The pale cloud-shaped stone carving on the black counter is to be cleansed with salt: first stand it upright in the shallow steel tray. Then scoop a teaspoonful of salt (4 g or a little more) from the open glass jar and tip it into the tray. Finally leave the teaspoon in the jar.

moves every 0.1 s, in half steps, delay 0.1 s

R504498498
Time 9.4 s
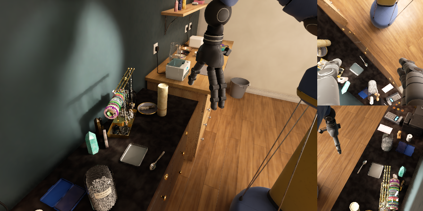C534 R544584401500600500537500407153t500408677i515590678m485590678e557460502

R504498498
R502496501
R499494504
R496492505500500503500
R494490508
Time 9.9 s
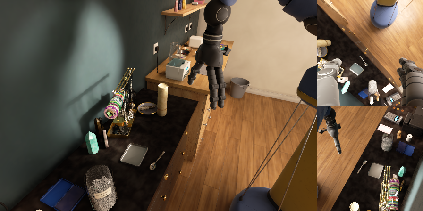C534 R543583402500600500537500407153t500408677i515590678m485590678e557460502

R494490511500500503500
R492488514499498504500
R488486519
R486484522499500504500e516494525
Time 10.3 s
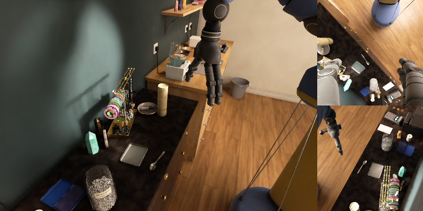C534 R541582405498600499538500408153t500408677i515590678m485590678e559459505

R485484523499500504500
R483480525501498506500
R481480528501498506500
R480478530500498507500e522494534
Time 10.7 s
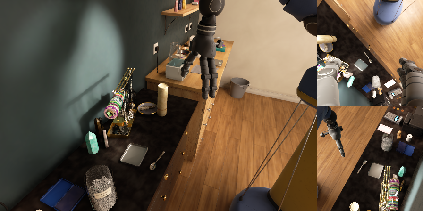C534 R537578410495600499539501408153t500408677i515590678m485590678e563458511

R479478534500498507500e525494537
R479476537500498507500e525496539
R480476540500498507500e527498541
R480474540500498507500e528500542
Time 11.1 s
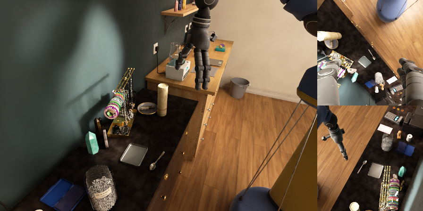C534 R531574418490599497541502409153t500408677i515590678m485590678e568456518

R480476543500498507500e530502543
R480474545500498507500e532502544
R481474548500498507500e533504545
R481474548500498507500e534508548
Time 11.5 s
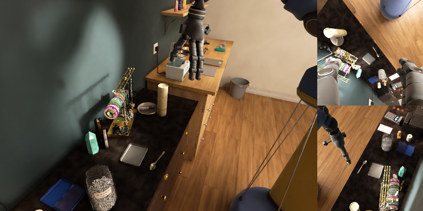C534 R526570427486599496542503409153t500408677i515590678m485590678e575455528

R482474549500496507500e535512549
R484476551501496508500e535512549
R484476551500496510500e537514551
R484476551498496509500e538518552
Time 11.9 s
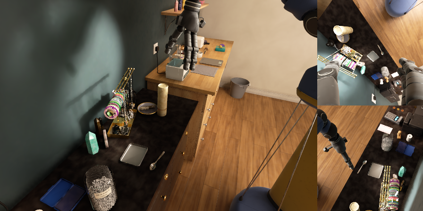C534 R521564440480598495544504411153t500408677i515590678m485590678e583457538

R487480553500496507500e538522552
R490482553500496507500e538524549
R490482550500496507500e538528549
R491484548500494507500e536532548
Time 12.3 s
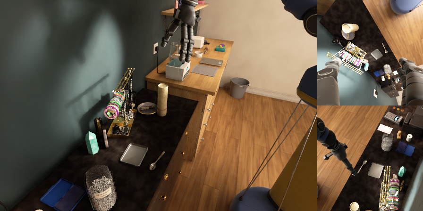C534 R517560452475596492547505412153t500408677i515590678m485590678e592460549

R492488550500494507500e536536548
R492490547498494509500e536538548
R494492544498494509500e534542544
R497494540500492507500e531544541
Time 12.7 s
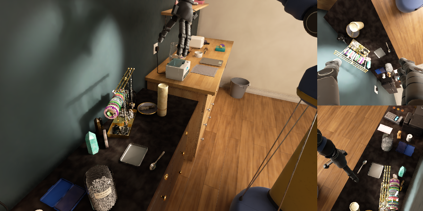C534 R514558462470595489552506415153t500408677i515590678m485590678e600467559

R497496538500492507500e530550540
R496498535500492507500e528552539
R499502532498490506500e527556538
R498504529498490506500e523560535
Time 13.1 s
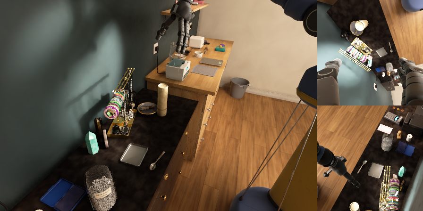C534 R513558471466593485557508418153t500408677i515590678m485590678e607476568

R497506523500490507500e520558530
R498508519500490507500e518562529
R499508514500488507500e517564528
R497510510498488506500e511564521
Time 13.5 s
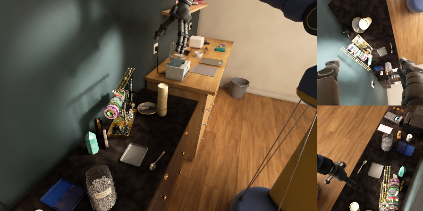C534 R512560476463591481562509422153t500408677i515590678m485590678e612487574

R498512506498488506500e510568520
R498512503500488507500e507570518
R497512498500486507500e502572514
R496512492500486507500e499574512
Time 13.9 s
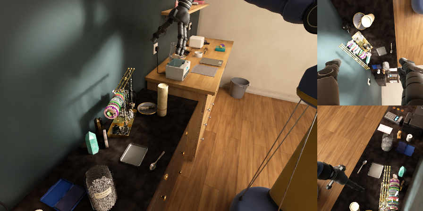C534 R510564478461589476570512430153t500408677i515590678m485590678e614499578

R494512488500486507500e496574509
R494512485500486507500e490574503
R495510481500486507500e489574502
R494510478500486507500e489574502
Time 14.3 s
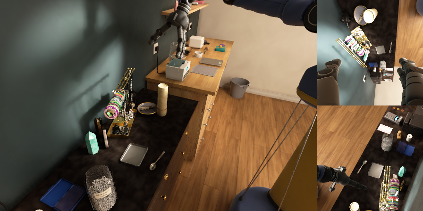C534 R509567476459587471576515437153t500408677i515590678m485590678e613511580

R492506474500484507500
R492508471500484507500
R491504468500486507500
R491504466498486509500e459628481
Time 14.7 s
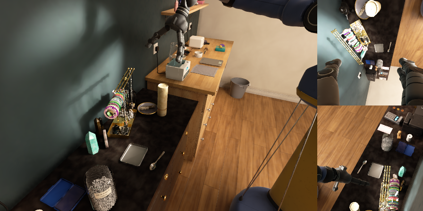C534 R507570471459584466582518446153t500408677i515590678m485590678e613514580

R493502467498484509500e451676478
R488504450497480510500e443676472
R484506442500478510500e444622465
R486502442503480510500e456572472
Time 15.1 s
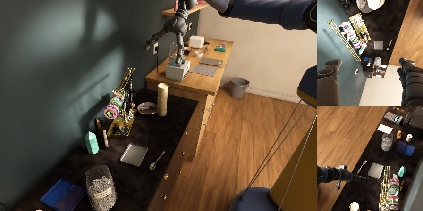C534 R506571467458582461586522453153t500408677i515590678m485590678e609529578

R494496452503484510500
R501496463501486508500
R500494467501488506500
R497496470501490506500e487514490
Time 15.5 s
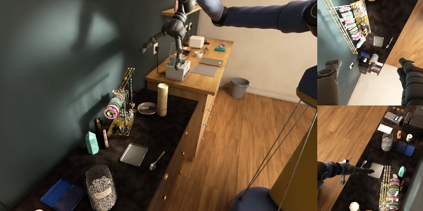C534 R503572455458579456590529467153t500408677i515590678m485590678e600542572

R496500469501490506500e490508493
R496496469502488507500
R499494469501490506500
R500494470501492506500
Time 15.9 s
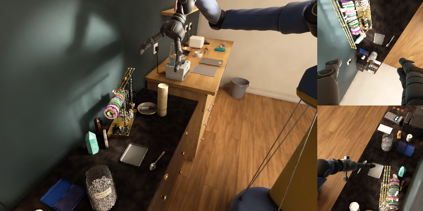C534 R502572449458578454591533474153t500408677i515590678m485590678e596546568

R499494474501492506500e495504496
R501496476501492506500
R501494478501492506500
R502494481500494503500
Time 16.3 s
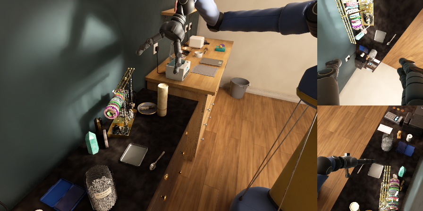C534 R501571443458577451591537481153t500408677i515590678m485590678e592548565

R501494486500496503500
R501496486500496503500
R501494488500496503500
R503494492
